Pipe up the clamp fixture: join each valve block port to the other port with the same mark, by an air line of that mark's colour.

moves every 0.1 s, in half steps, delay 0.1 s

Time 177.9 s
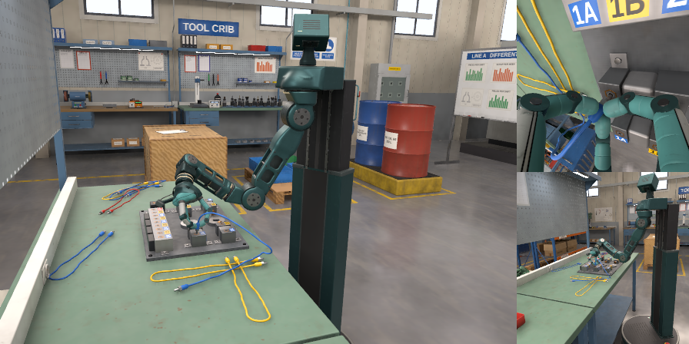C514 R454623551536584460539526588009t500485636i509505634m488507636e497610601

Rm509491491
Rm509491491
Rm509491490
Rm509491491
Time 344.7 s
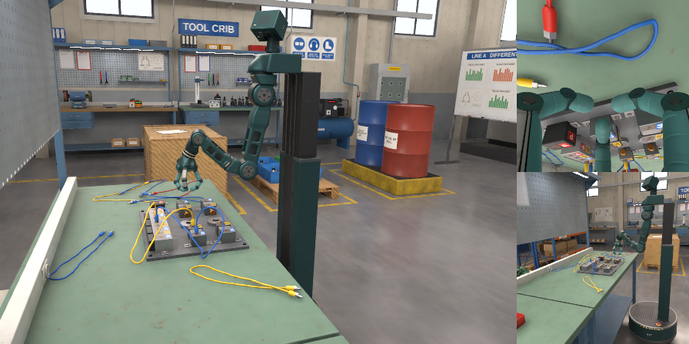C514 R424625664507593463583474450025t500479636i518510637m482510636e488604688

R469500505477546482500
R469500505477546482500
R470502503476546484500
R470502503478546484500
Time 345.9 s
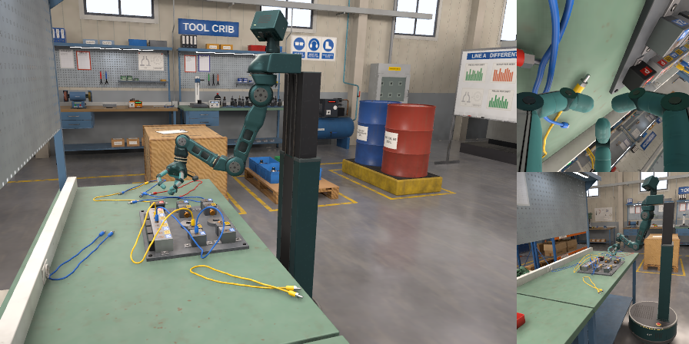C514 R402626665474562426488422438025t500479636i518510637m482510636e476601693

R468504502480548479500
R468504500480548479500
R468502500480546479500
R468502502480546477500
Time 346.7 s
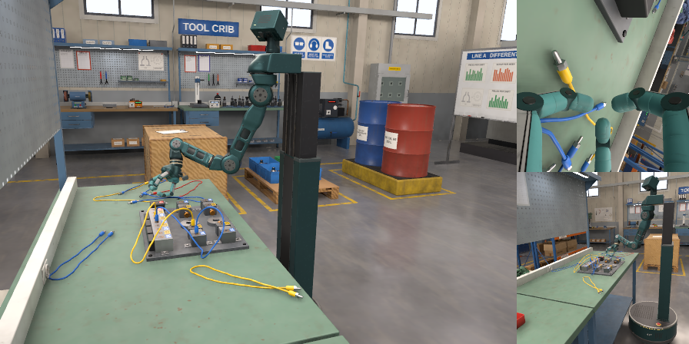C514 R387627665445557439432427492025t500479636i518510637m482510636e470599695

R456508500488540465500
R447510501490536461500
R438512503495530456500
R448514504501520458500
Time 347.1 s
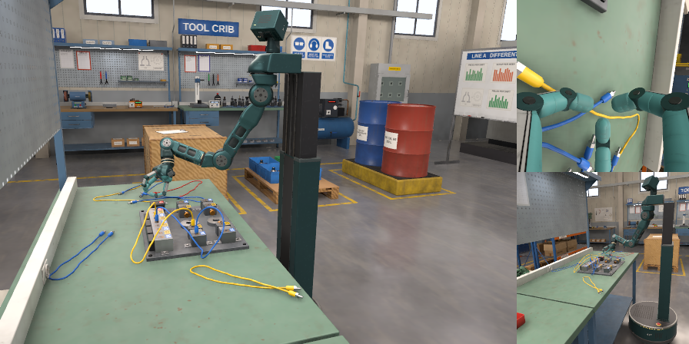C514 R378629665445567450417448520025t500479636i518510637m482510636e459593694

R469514505503510465500
R488510504503502478500
R497502501503500491500
R502500501
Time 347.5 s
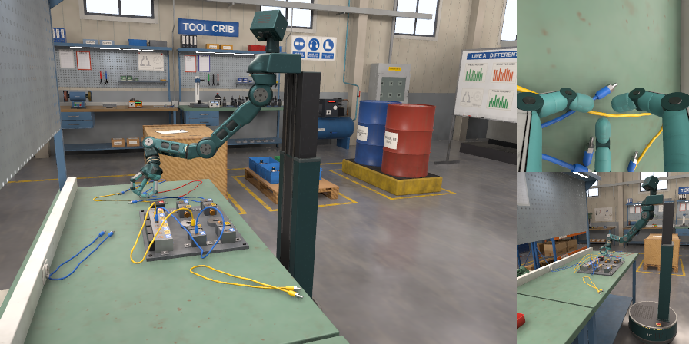C514 R370632666460580456409470528025t500479636i518510637m482510636e443581694

hold
hold
hold
R489506488507510498500
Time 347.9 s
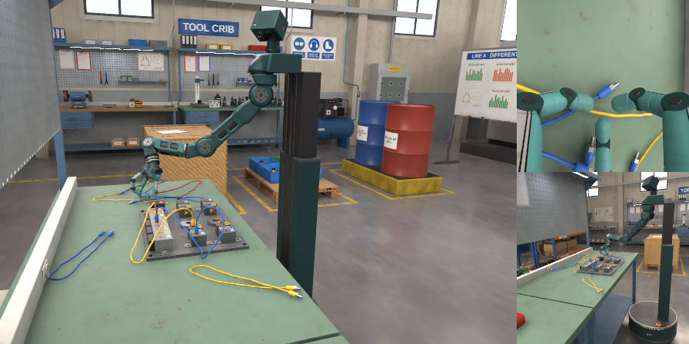C514 R370632666461581457409471528025t500479636i518510637m482510636e443580694

R478512476514520496500
R475514473516524497500
R477514475516522497500
R486516485509514497500
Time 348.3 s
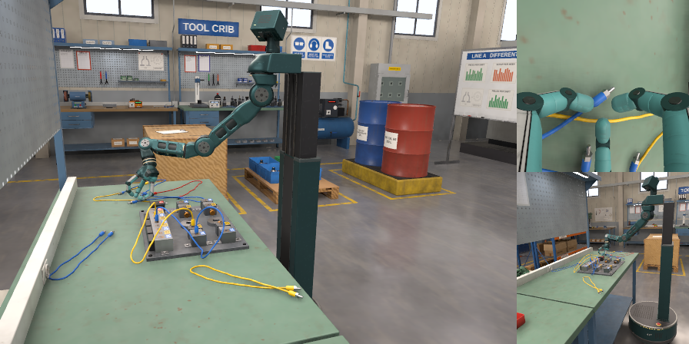C514 R366634663458585468412470536025t500479636i518510637m482510636e441579690

R496518494
R500514500
R499510502
hold
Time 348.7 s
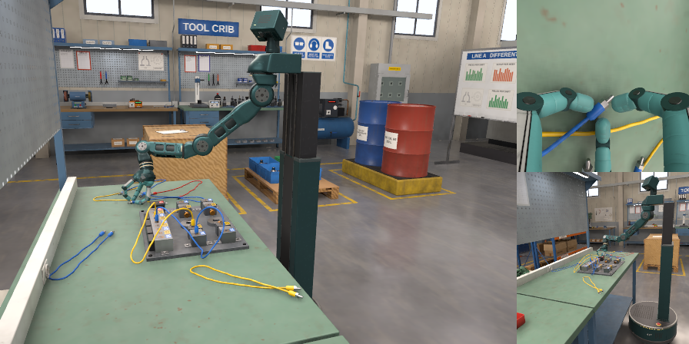C514 R365638661457587475414469540025t500479636i518510637m482510636e440577687

R500502500
hold
hold
Rt500505501i496497500m504498500
hold
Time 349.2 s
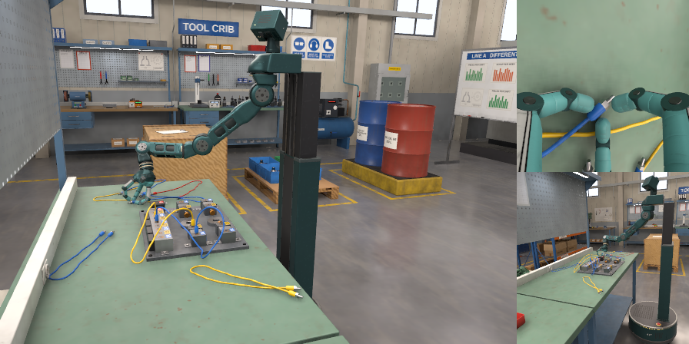C514 R365638661457587474414470540025t500480636i518510637m482510636e439576687

Ri495497500m504498500
Rt500504500i495497500m504498500
Rt500504500m504498500
Rt500501500i499500500m502499500
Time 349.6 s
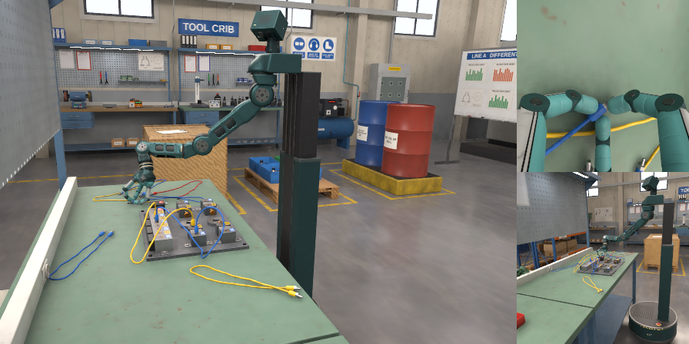C514 R365639661457587474414469540014t500485637i512507637m486508636e439577687

Rt500504497i495497496m506497496
Rt500505496i494496496m507496495
Ri493496496m508496495
Rt500506496m508495494
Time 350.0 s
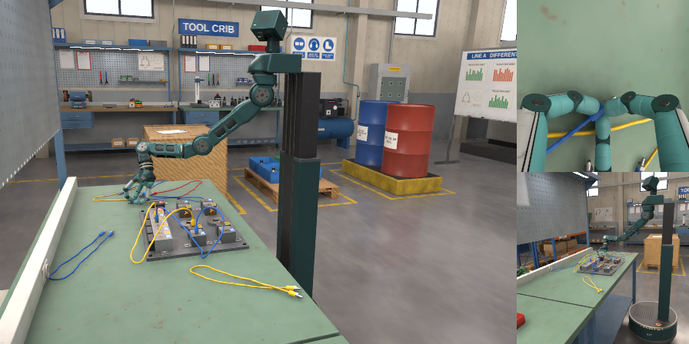C514 R365639661457587475414469540010t500486637i508505634m486508637e440577687

R500498500i494497497m509495494
R500492500t500507495i494496496m510494493
R500484500
R500474500
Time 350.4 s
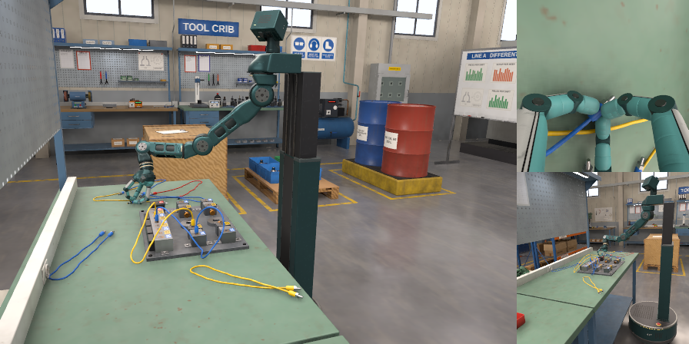C514 R365638661457587475414469540007t500486637i505503632m487508637e440577687

R502460501496506499500i500500501m509495494
R504444501489516496500t500506496m508495494
R511428493479528493500i501501502
R524412478473536491500m508496495
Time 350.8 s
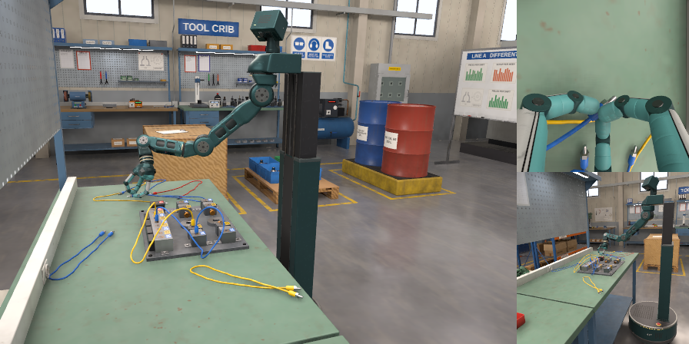C514 R365629661457586474416472546005t500486637i503502631m487508637e441578688

R542408463470540488500
R558412452471538484500i500500501m508495494
R570418447472534482500
R577422452477528482500t500505496
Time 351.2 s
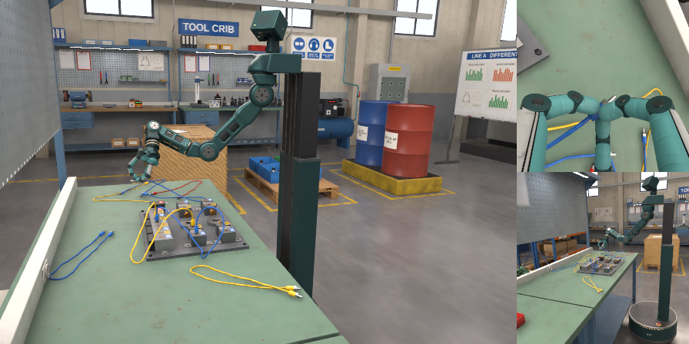C514 R373610654456584469431491572005t500486637i504502631m487508638e447585689

R581422457480524479500i501500501m507496494
R582422462480522477500m507496495
R581420464482520477500
R579416465485520476500
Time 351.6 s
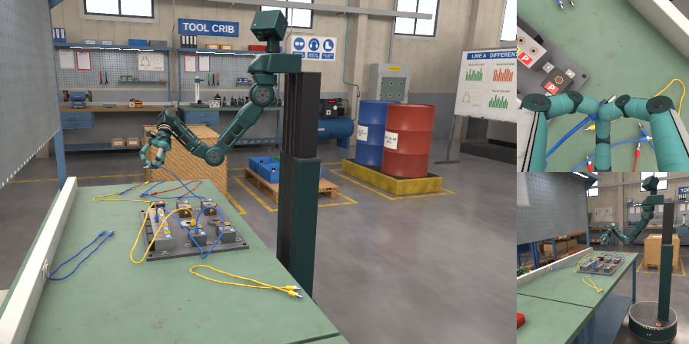C514 R391593645462585464447512584006t500486637i504502631m487508637e453589686

R576416460486518472500
R573416452489516471500
R566422440491516470500
R559430425494514468500
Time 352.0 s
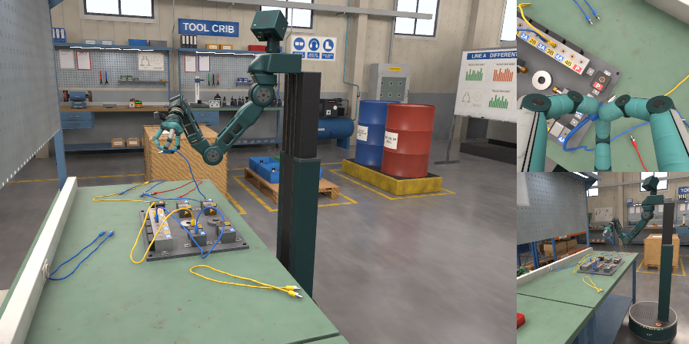C514 R408574637474588460464529589006t500486637i504502631m487508638e450586682

R545444408494514466500
R531458394496514467500
R516478387496514467500
R502500385497514470500
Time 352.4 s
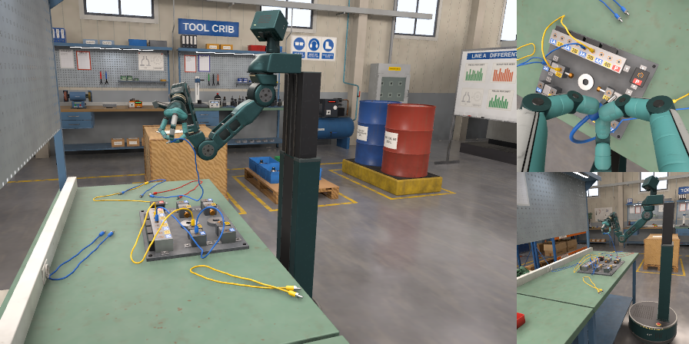C514 R419562618491591459482539590006t500486637i504502631m487508638e445577667

R496512410499512479500
R495508458499506491500
R496502492
Rt500505497m507497495
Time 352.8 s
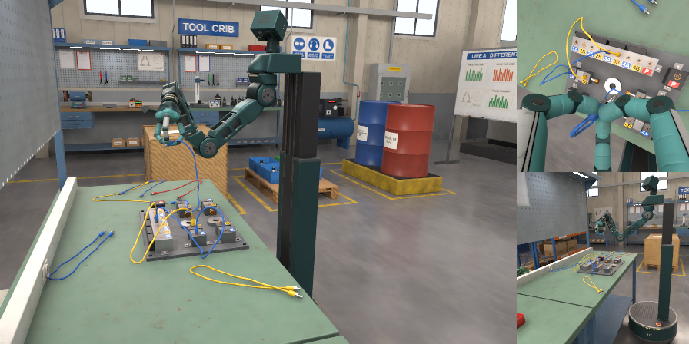C514 R420563599503591460496540591006t500486637i504502631m487508638e447573657

R501500504498500499500t500504497i502501502m506497496
Rm506497496
Rm506497496
Ri500500501
